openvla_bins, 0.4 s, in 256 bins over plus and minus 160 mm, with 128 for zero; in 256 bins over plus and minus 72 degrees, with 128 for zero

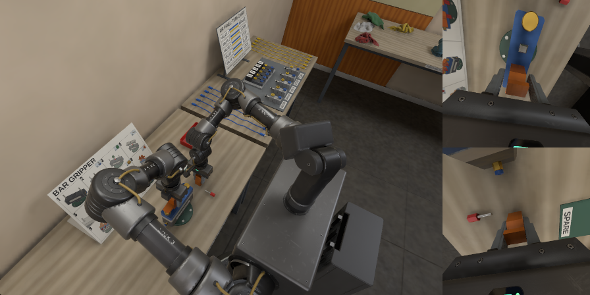R -105 152 1236, -9 64 77, -88 -42 25, 30. L -192 212 1022, -9 64 76, 88 42 -25, 48. Base. Camera 1886, 9 -64 -76

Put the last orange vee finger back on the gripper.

130 109 102 128 128 128 51 131 105 101 128 128 128 111 128 128 128
